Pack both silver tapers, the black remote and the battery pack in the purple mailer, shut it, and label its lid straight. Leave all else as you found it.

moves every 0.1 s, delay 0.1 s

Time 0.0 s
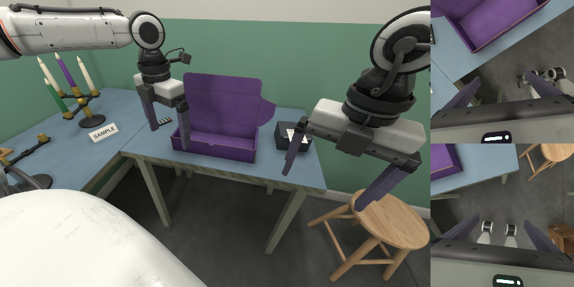C540 R555576304500600500579500439128e597518242 L467580350500600500579500439128e400511315 E537541

hold
R500498500 L500498500
R500493500e500493500 L500493500e500493500
R500486500e500485500 L500486500e500485500
R500480500e500480500 L500479500e500480500
R500475500e499478500 L500475500e500478500
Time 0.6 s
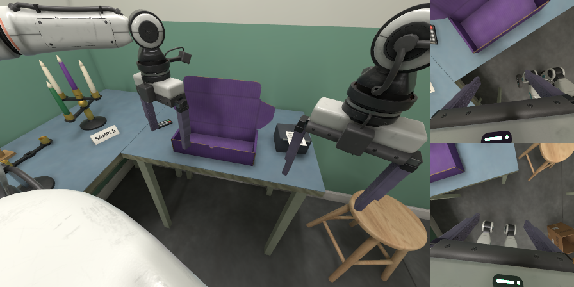C540 R555576304500600500579500439128e597519242 L467579350500600500580500439128e401512315 E537541

R500475500e500478500 L500476500e500478500
R500478500e500478500 L500478500e500478500
R500479500e500478500 L500478500e500478500
R500478500e500478500 L500478500e500477500
R500478500e500478500 L500478500e500478500
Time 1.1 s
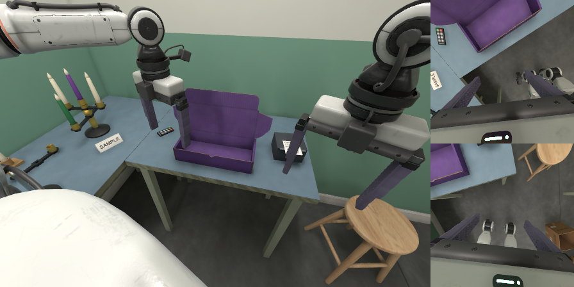C540 R555574304500600500579500439128e597519242 L467578350500600500580500439128e400512315 E537541

R500479500e500478500 L500479500e500478500
R500479500e500478500 L500479500e500478500
R500478500e500478500 L500478500e500478500
R500481500e500480500 L500481500e500479500
R500486500e501483500 L500487500e500482501
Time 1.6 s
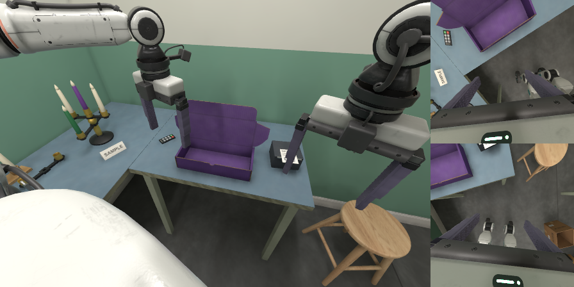C540 R555574304500600500579500439128e597519242 L467578350500600500580500439128e401512315 E537541

R500494500 L500493500
hold
L500500500
hold
hold
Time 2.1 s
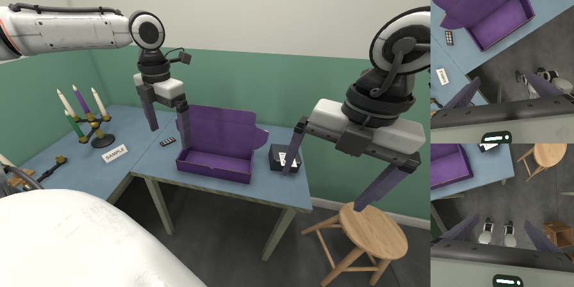C540 R555576304500600500579500439128e597518242 L467580350500600500580500439128e400511315 E537541

R513499493
R527499486501500499500
R537499481502500499500
R543499478502500499500
R545499477501500498500
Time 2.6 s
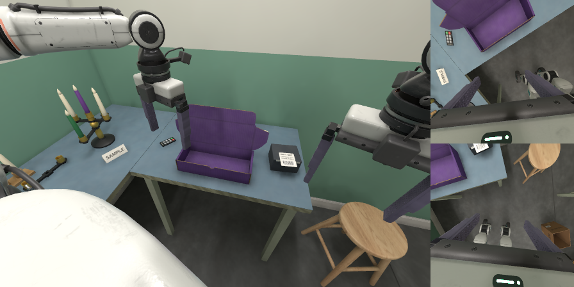C540 R567576297501600502579501439128e604519235 L467579350500600500580500439128e400511315 E537541

R545499477501500498500
R544499477501500498500
R542499478501500499500e516501465
R534499483501500499500
R524499488
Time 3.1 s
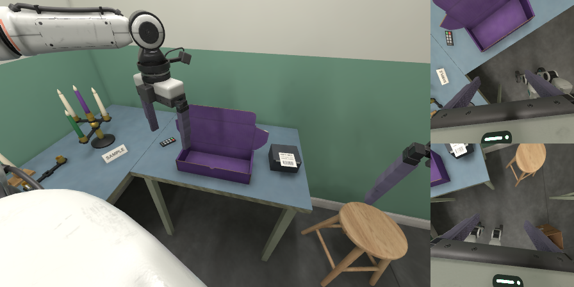C540 R591576285503600505579501439128e616521215 L467580350500600500580500439128e400511315 E537541

R512500494500500499500
hold
hold
hold
hold
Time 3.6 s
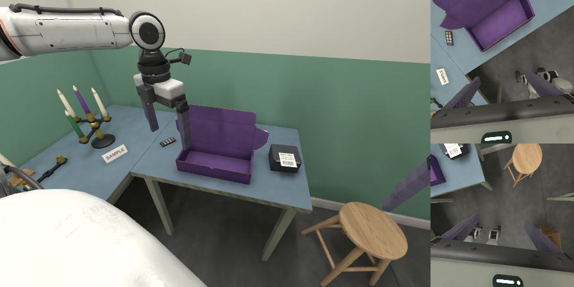C540 R596576282504600506580500439128e618522209 L467580350500600500580500439128e400511315 E537541

hold
L499500501
L498500501500498499500
L497501501500497498500
L496501502499496498500e494505497
L495501503499496497500e494505496
L495502503499495497500e492509496
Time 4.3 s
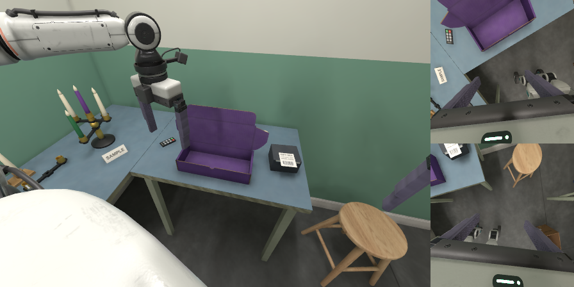C540 R596576283504600506579500439128e618522209 L466580351502600499582498443128e399513314 E537541

L495503502499494496500e491511495
L495504502499493495500e490512494
L496505502498493495500e490514495
L498506502498493494500e491517496
L500508501497493494500e492520497
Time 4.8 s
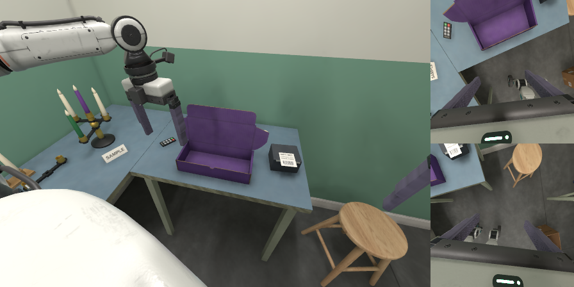C540 R596575283504600506579500439128e618522209 L463582352511599498588489453128e393519312 E537541

L504509500496494493500e494522499
L507509499496494493500e496523500
L511509499496495493500e498525502
L516510498496496492500e501525505
L521510497495497492500e504526507
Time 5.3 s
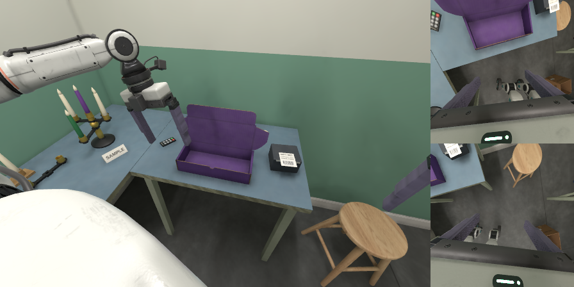C540 R596575282504600505579500439128e618522209 L466586352525597493590474465128e391532311 E537541

L526508495495498493500e508526510
L531506495496500493500e511522511
L535505494496502493500e515522513
L537503492496503494500e519520515
L539500490496504496500e522515517
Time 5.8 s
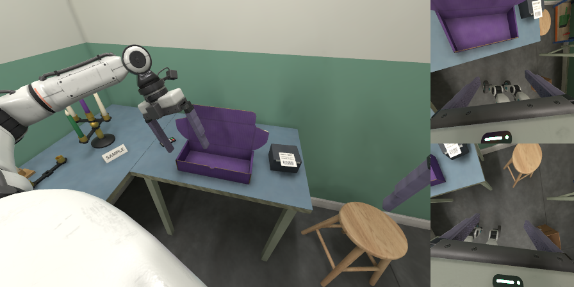C540 R596575282504600505579500439128e618522209 L481591350539591485586459469128e396546317 E537541

L540498488497505497500e525511518
L540496486498506498500e526505518
L539495484499506499500e528501518
L538493484499507500500e530498518
L535493483500507502500e533493518
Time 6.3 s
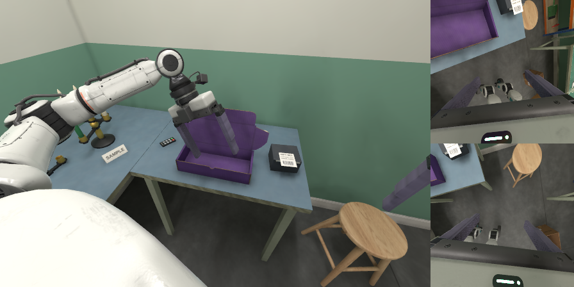C540 R596575283504600505579500439128e618522209 L503590342541588476580453463128e411551327 E537541

L531492484502507503500e532488516
L527492485503507504500e531483514
L524492487504506505500e530479512
L520492489506505506500e529477510
L517492492507505506500e525476507
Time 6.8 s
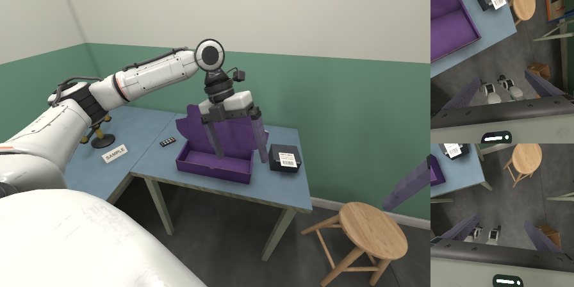C540 R596575283504600505579500439128e618522209 L520586334530592475578461451128e429544336 E537541

Re500497499 L513491494507504506500e523475505
L510492496508503506500e520472502
L508493499508502506500e520476501
L507491501508502506500e517474499
L504493502508501506500e515476498
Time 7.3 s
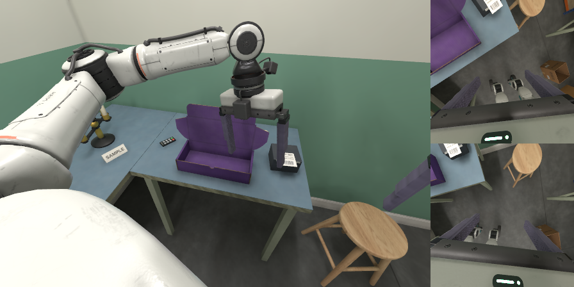C540 R596575282504600505579500439128e618521209 L527581331517598487578479441128e442530338 E537541

L502493503507500505500e512480497
L501493504507500504500e510480496
L500494505506500504500e508482496
L500494504505500503500e507485496
L500495503504499502500e505489497
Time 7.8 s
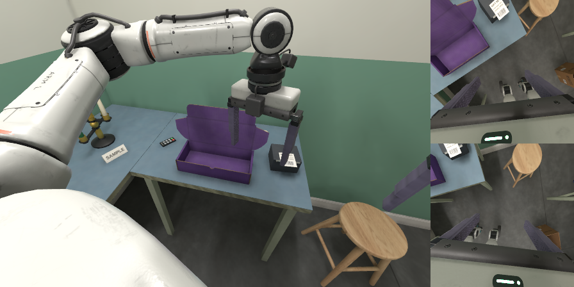C540 R596575282504600505579500439128e618521209 L528577333507600500579494439128e449518336 E537541

L500497503503499502500e504493498
L500498502502500501500
hold
hold
hold
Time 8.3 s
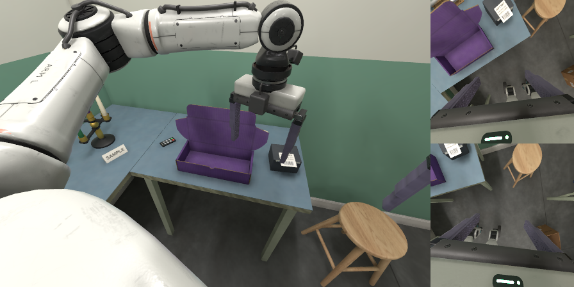C540 R596575283504600505579500439128e618521209 L528576334505600505579500439128e450514335 E537541

B500500504
B501500512
B502500524
L499500501 B502500535
R499500501 L498500501 B502500545
B503500554
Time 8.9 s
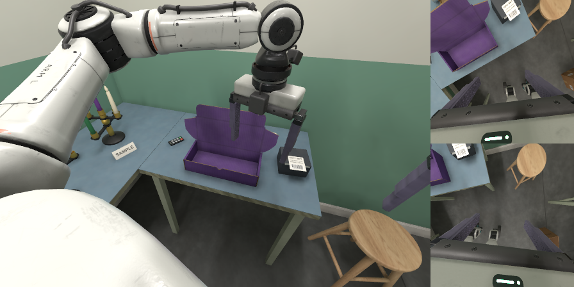C540 R596575283504600506579500439128e618521209 L528576334505600505579500439128e450514335 E537541

B504500561
R500500501 L500500501500499500500 B504500567
B504501572
L499500500 B505501575
B505500577
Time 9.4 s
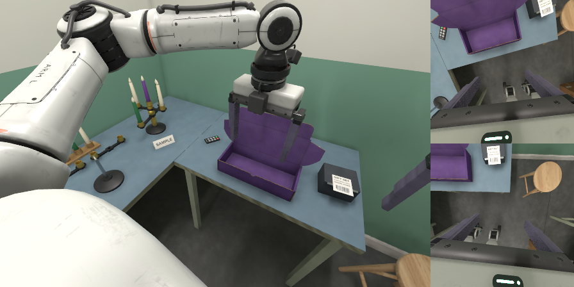C540 R596575283504600505579500439128e618521210 L528576334505600505580500440128e450514335 E537541

R500500501 B504500576
B504500574
B504500570
B504500565
R501500499 B504501557
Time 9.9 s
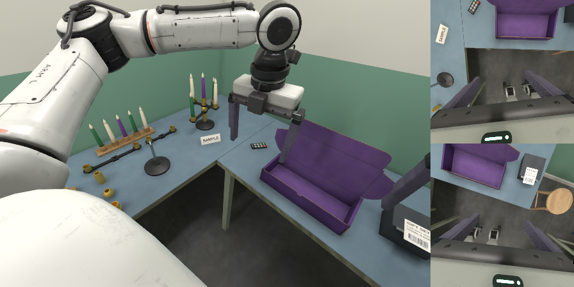C540 R596575283504600505579500439128e618521210 L528576334505600505580499440128e450514335 E537541

B503501549
B502500540
L501500499 B501500530
R501500499 B501500519
B501500508
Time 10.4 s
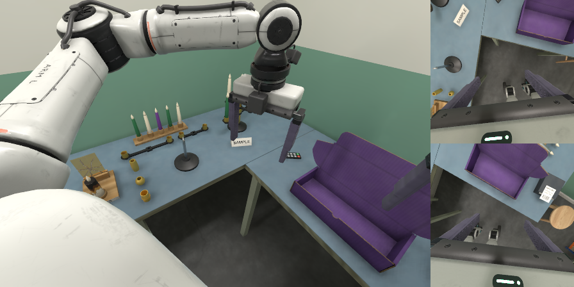C540 R596575283504600505579500439128e618521210 L528576334505600505580499440128e450514335 E537541

R501500499 L501500500500501501500 B505500501
B514500499
B526500500
B537500500
B546500500
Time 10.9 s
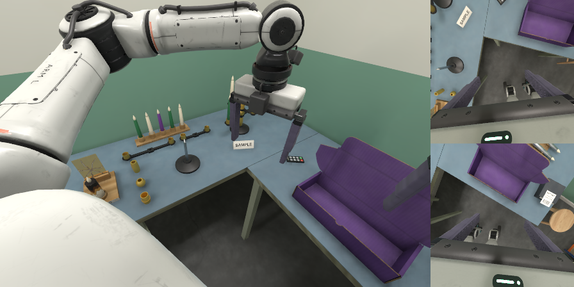C540 R596575283505600506579500439128e619521210 L528575334504600506579500439128e451514336 E537540

B553500500
B558500500
B562500500
B564500500
B564500500
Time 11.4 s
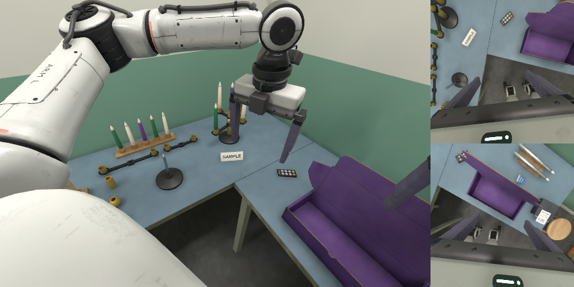C540 R596575282504600506579500439128e618521209 L528576334504600505579500439128e451514335 E537541

B563500500
B559500500
B553500500
B546500500
B538500500
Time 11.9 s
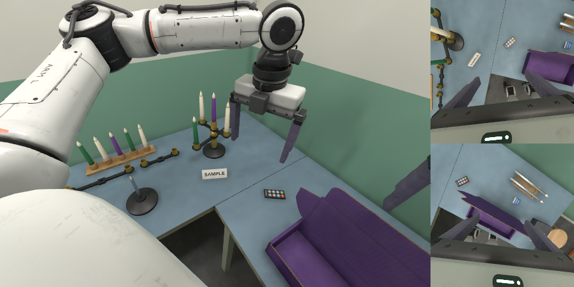C540 R596575282504600505579500439128e618521209 L528576334504600505579500439128e450514335 E537541

B528500500
B517500500
B507500499
B501500491
B500500476
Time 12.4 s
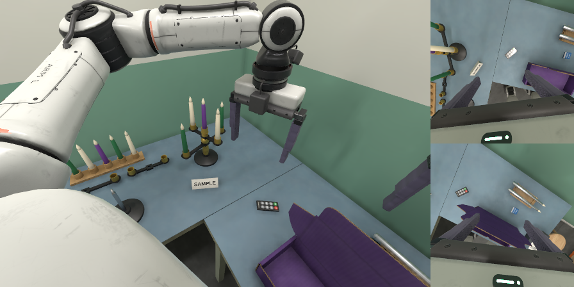C540 R596575282504600505579500439128e618521209 L528576334504600505579500439128e451514335 E537541

B502500459
R502501499 L502500500 B504500446
L502500500 B505500438
L501500499 B504500435
B504499437
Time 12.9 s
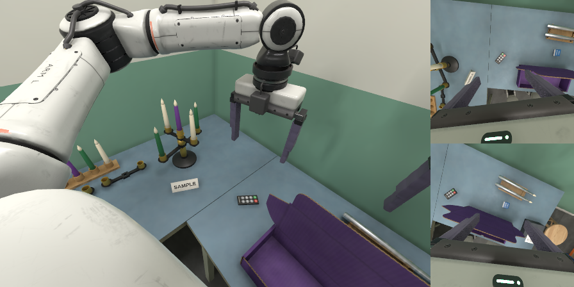C540 R596575282504600506579500439128e618521209 L528576334504600505579500439128e451514335 E537541

B504499443
B503500454
B502500469
L498500501 B501500486
R499500501 L498500501
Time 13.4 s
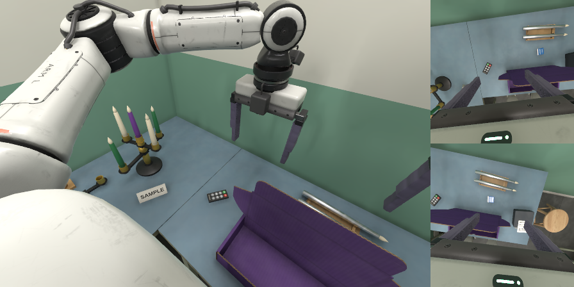C540 R596575282504600506579500439128e618521209 L529576334504600505579500439128e451514335 E537541

hold
hold
R500500500
hold
hold
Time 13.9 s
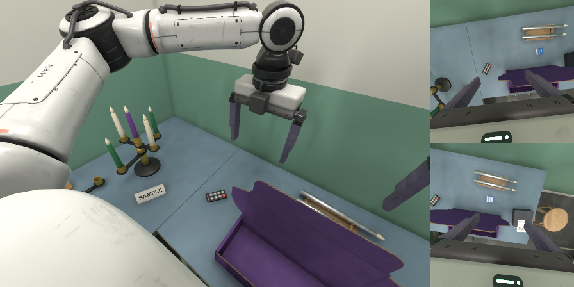C540 R596575283504600505579500439128e618521209 L528576334504600505579500439128e451514335 E537541

E499500
E486504
E458511
E425519
E398526
E388528
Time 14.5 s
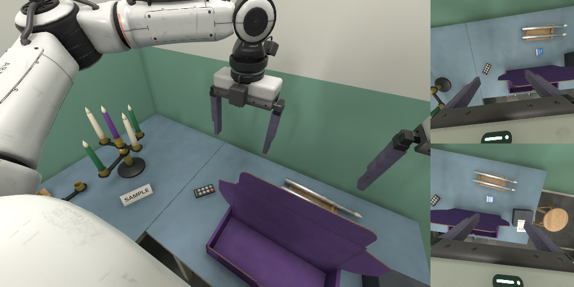C542 R587575296503600506588500452128e620521227 L512575338503600506587500451128e435513327 E529543

E398526
E426519
hold
hold
hold
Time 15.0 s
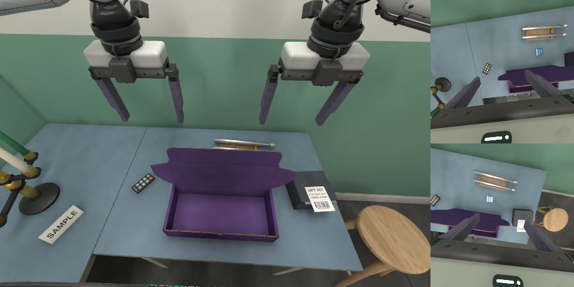C549 R545572330500600507600500498128e607518285 L460572332500600507600500498128e397511287 E501550

hold
hold
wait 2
R491518503498500500500 L490518498499496499500
R483537507497499500472 L480536496498490499488
R481548513495498499500 L474547495496483498500
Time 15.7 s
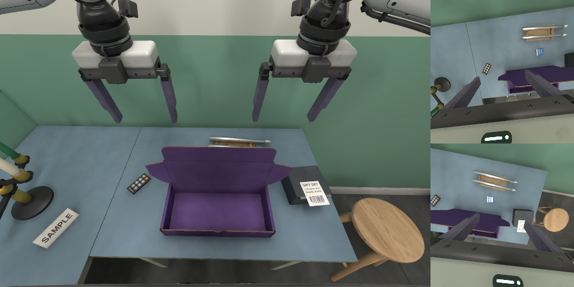C550 R542575332500600506600500500128e604519289 L456575331500600506600500502128e394513285 E500550

R483551517493498500460 L474551494494477497476
R486553519492498500460 L475552494494474497500e484521490
R488554521493498500461 L474553495494474497479e486520490
R487554520493498500500 L474552496494474497500e487521490
R484553517493498500500 L473552496494474497500
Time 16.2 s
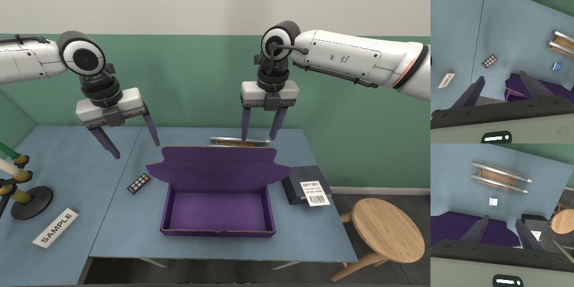C550 R533603341501600492600500504067e590533298 L442603328505600497590497544102e385525279 E500550

R480552507495498500500 L473551496494474497500
R477550497497498500500 L476550497494476497500
R482543493499499500500 L483543498496484498500
R489533494500500500500 L491534499499492499500
R495518497 L497518500500496500500
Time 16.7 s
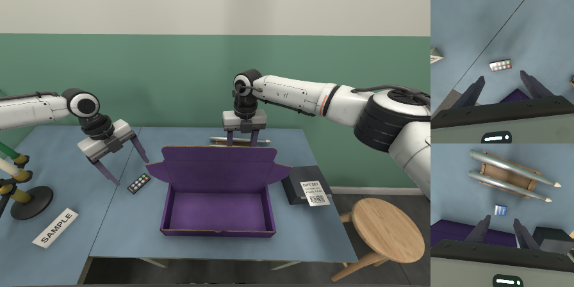C550 R523631343501598482600500507067e572548301 L430630326513599489562500578102e381537275 E500550

L499505500
hold
hold
hold
hold
R500511500
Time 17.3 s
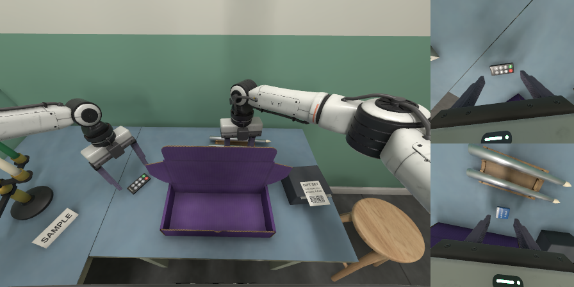C550 R522635342501598483600500507067e571550301 L428635326514598489560500580102e381539275 E500550

R501521500
R501523500
R500521500
R500519500
R500516500
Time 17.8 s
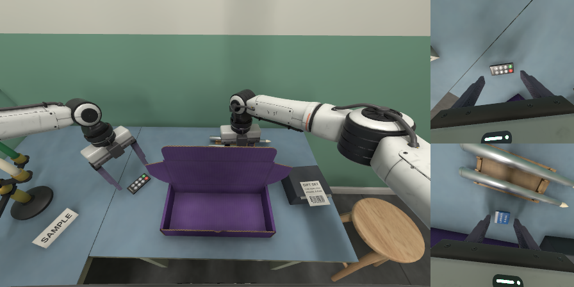C550 R522645342501598482600500507067e568555300 L428635326514599489560500580102e381539275 E500550

R500510500
hold
hold
R500499500500500500468
hold
hold
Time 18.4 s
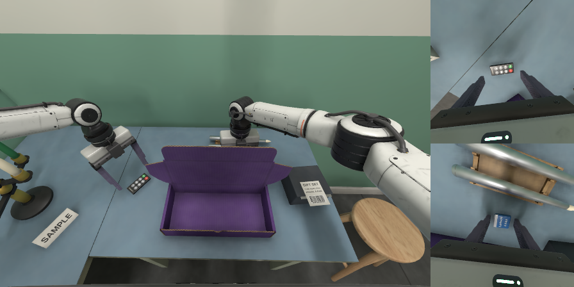C550 R522649342501598482600500507067e566557300 L428635326514599489560500580102e381539275 E500550

hold
hold
hold
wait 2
R500485501
R501468503
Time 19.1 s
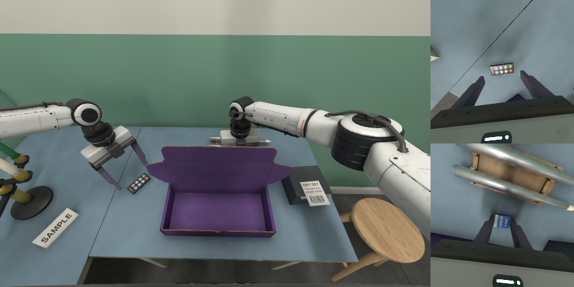C550 R522649342501598482600500507045e566557300 L428635326514599489560500580102e381539275 E500550

R502453506
R502446507
R503442508
R503442508
R503442506
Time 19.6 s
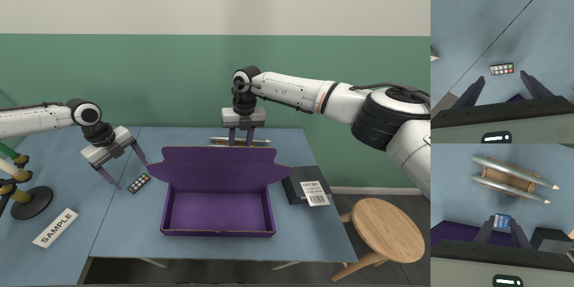C550 R523624346501599483600500507045e571544302 L428635326514598489560500580102e381539275 E500550

R503443503
R502443496e506469499
R500445487e510470497
R498450475e515473495
R497457465
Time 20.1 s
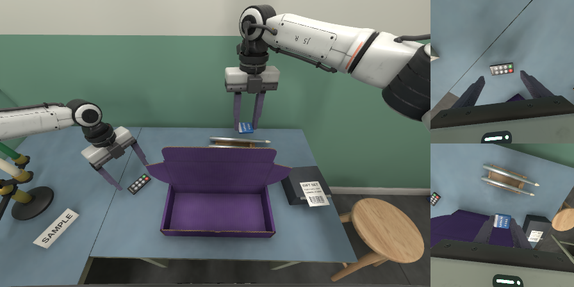C550 R524592345501599483600500507045e575529302 L428636326514598489560500580102e381540276 E500550

R496465456499501500500
R495475449499502500500
R494487444499502500500
R493498443499502500500
R494513445498502500500
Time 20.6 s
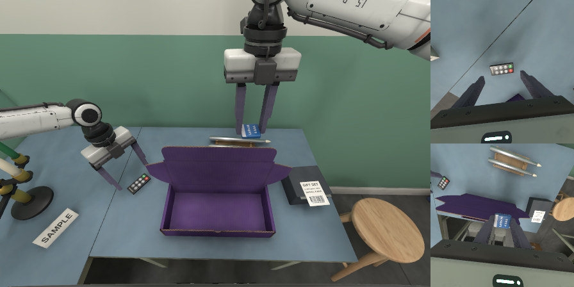C550 R521575320501599484600500505045e587520297 L428635326514598489560500580102e381539276 E500550

R495526449498503501500
R497539458e510516498
R498548467499502500500e506519500
R500554475499503500500e505524500
R501556481
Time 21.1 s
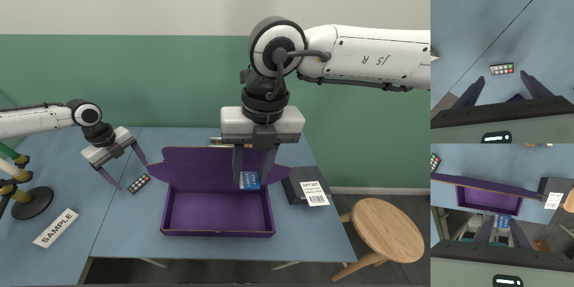C550 R519591295501599483600499501045e593526296 L428636326514598489560500580102e381539276 E500550

R501556487500501501500
R501555491
R501547495500501500500
R501535497
R500519499
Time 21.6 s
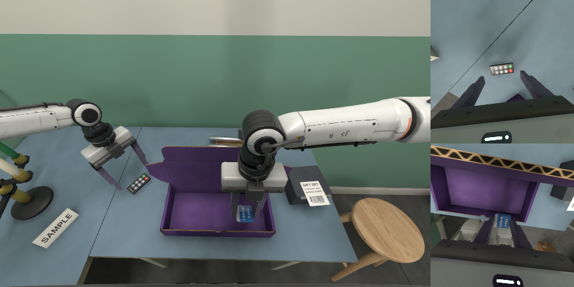C550 R520621288500598482600500498045e594542295 L428635326514599489560500580102e381539275 E500550

hold
hold
R500499500
R500502501 L500502500
R500517504 L500511500
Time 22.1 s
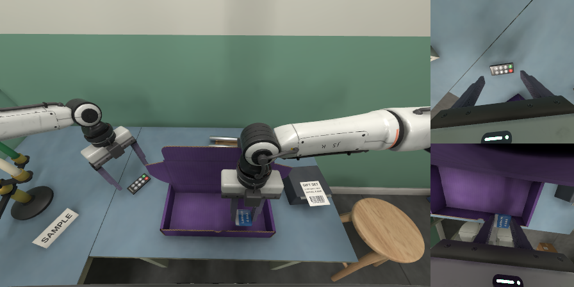C550 R520626288500598483600500498045e594544295 L428635326514599489560500580102e381539275 E500550

R500533506 L500520500
R501539507 L500523500e506507506
R501538506 L500521500
R500532503 L500518500
R499524501 L500516500
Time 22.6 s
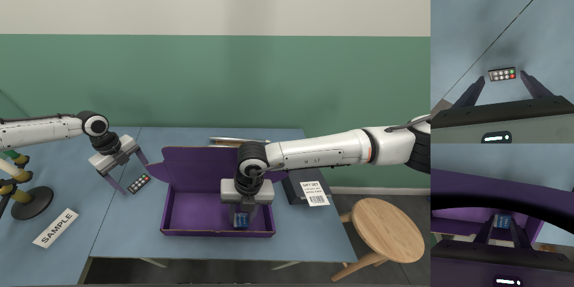C550 R520644291500598482600499498045e591553294 L428646326514598489560501580102e383543278 E500550

R500513500 L500509500
L500503501
R500500500
R500500500500500500510 L500500500500500500469
R500500500500500500509
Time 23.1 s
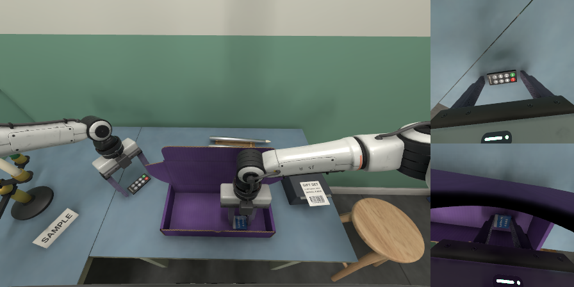C550 R520649291500598483600500498045e590556294 L428649326514599489560500580102e384545278 E500550

hold
hold
hold
hold
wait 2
R500487500 L501484500
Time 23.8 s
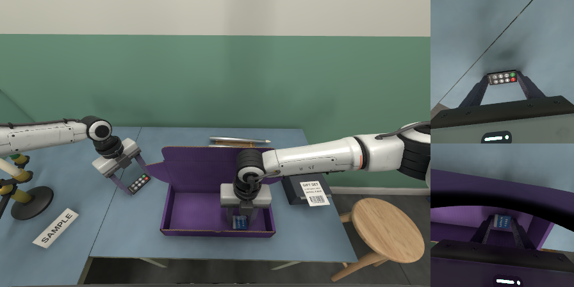C550 R520649291500598483600500498054e590556294 L428649326514599489560500580081e384545278 E500550

R500471500 L502466500
R500457500e506475504 L504451499
R499449499e506471504 L507444498
R498445500e505471503 L510442496
R498444500e504472502 L513442494
